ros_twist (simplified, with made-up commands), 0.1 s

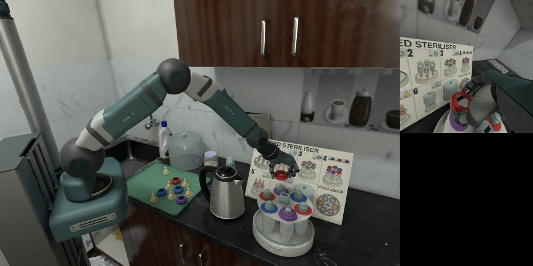R 738 -46 227, 12 25 -96, 90 -44 0, 48, tips 15 15 124, 24 78 126, 6 78 125. Base. Camera 164 -662 752, 33 86 -38, 92 -38 -7

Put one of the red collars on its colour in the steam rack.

twist: {linear: {x: -0.016, y: -0.241, z: -0.002}, angular: {x: -0.01, y: 0.00, z: -0.38}}
gripper: {position: 0.033}
thumb: {thumb_x: 0.000, thumb_y: 0.000, thumb_z: 0.000}
index: {index_x: 0.000, index_y: 0.000, index_z: 0.000}
middle: {middle_x: 0.000, middle_y: 0.000, middle_z: 0.000}
cmd_vel: {linear: {x: 0.000, y: 0.000}, angular: {z: 0.00}}
